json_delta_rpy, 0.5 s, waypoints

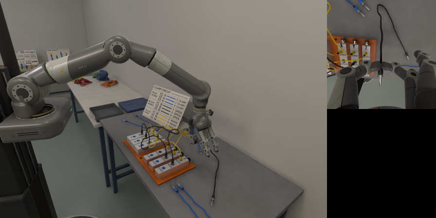R 782 -65 1076, 6 1 -100, 40 -92 1, 0, tips 0 -13 158, 30 96 176, 0 8 161, -30 95 176. Base. Camera 419 -811 1619, 21 89 -41, 98 -22 3

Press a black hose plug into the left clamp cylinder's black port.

{"arm": {"position": {"x": 17.4, "y": 56.7, "z": 52.9}, "rotation": {"roll": 1.8, "pitch": -1.7, "yaw": -2.6}, "thumb": {"thumb_x": 0.0, "thumb_y": 16.7, "thumb_z": -11.1}, "index": {"index_x": 0.0, "index_y": -0.2, "index_z": 0.1}, "middle": {"middle_x": 0.0, "middle_y": -25.7, "middle_z": -18.5}, "ring": {"ring_x": 0.0, "ring_y": -0.4, "ring_z": 0.2}}}
